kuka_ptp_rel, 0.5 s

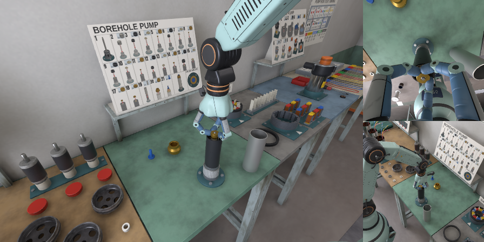R joints 2 9 119 0 45 131, 388 -20 988, -1 -1 -100, -69 -72 1, 16, tips 0 -15 130, 12 -4 130, -7 18 130. Torso joints 269. Base. Camera 75 308 1336, 70 -46 -55, -57 -82 -3

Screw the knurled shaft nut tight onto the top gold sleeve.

PTP_REL {A1 -0.01, A2 0.04, A3 -0.01, A4 0.12, A5 -0.03, A6 23.58}
GRIP(0.2)
SET_thumb({thumb_x 1.0, thumb_y 0.2, thumb_z -0.7})
